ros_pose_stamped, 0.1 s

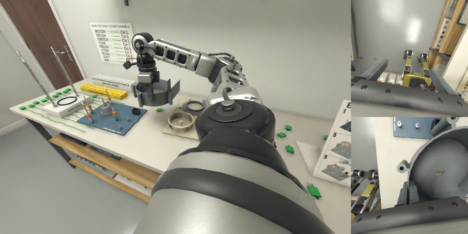R 372 -481 214, 0 0 -100, 35 -94 0, 3. L 299 164 442, 0 0 -100, 0 -100 0, 110. Base. Head -66 38. Camera 75 -79 487, 32 -72 -61, -91 -41 0
right_pose: {position: {x: 0.3715, y: -0.4811, z: 0.2145}, orientation: {x: -0.984, y: -0.178, z: 0.001, w: 0.001}}
right_gripper: {position: 0.0034}
left_pose: {position: {x: 0.2990, y: 0.1643, z: 0.4425}, orientation: {x: 1.000, y: 0.000, z: 0.001, w: 0.000}}
left_gripper: {position: 0.1100}
base: {forward: 0.0000, left: 0.0000, turn_left: 0.000}
head: {pan: -1.153, tilt: 0.662}

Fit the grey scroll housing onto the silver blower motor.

right_pose: {position: {x: 0.3720, y: -0.4811, z: 0.2149}, orientation: {x: -0.984, y: -0.178, z: 0.001, w: -0.002}}
right_gripper: {position: 0.0002}
left_pose: {position: {x: 0.2995, y: 0.1644, z: 0.4423}, orientation: {x: 1.000, y: 0.000, z: 0.000, w: 0.000}}
base: {forward: 0.0597, left: 0.0000, turn_left: 0.001}
head: {pan: -1.152, tilt: 0.662}
